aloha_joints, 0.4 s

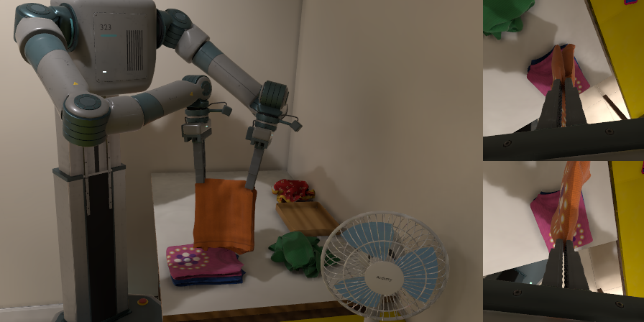R joints 65 13 -84 114 60 -101 62, 482 32 1063, 13 -1 -99, 56 -82 8, 4. L joints 50 27 -49 98 65 -101 89, 600 115 1062, -4 -24 -97, 58 -80 17, 7. Torso joints 938. Base. Camera 1430 -797 1539, -66 69 -32, 71 70 5
[0.865, 0.468, -0.861, 1.712, 1.140, -1.761, 1.561, 0.05, 1.138, 0.221, -1.469, 1.982, 1.045, -1.762, 1.076, 0.03, 0.938, 0.000, 0.000, 0.000]

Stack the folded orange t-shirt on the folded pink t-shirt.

[0.865, 0.469, -0.861, 1.712, 1.140, -1.759, 1.559, 0.01, 1.138, 0.221, -1.469, 1.981, 1.046, -1.763, 1.078, 0.00, 0.938, 0.000, 0.005, -0.038]
